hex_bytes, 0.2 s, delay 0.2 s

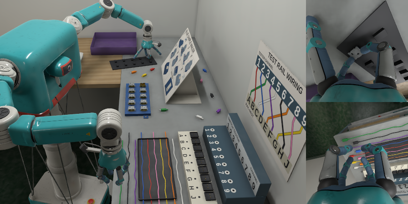R -111 703 580, -1 100 1, 83 0 56, 33, tips 0 -23 123, 22 0 123, 0 23 123, -23 0 123. L -24 855 1733, 1 100 0, 34 -1 -94, 24, tips 0 19 111, 93 0 111, 0 -18 110, -94 0 111. Base. Camera 870, 1 58 82, 100 -2 0

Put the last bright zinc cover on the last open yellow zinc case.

800800800800800800BD78008008008008008008008008008008008007CA87F7218037FD71DEE28008008007D580081980080080083380081D800800800
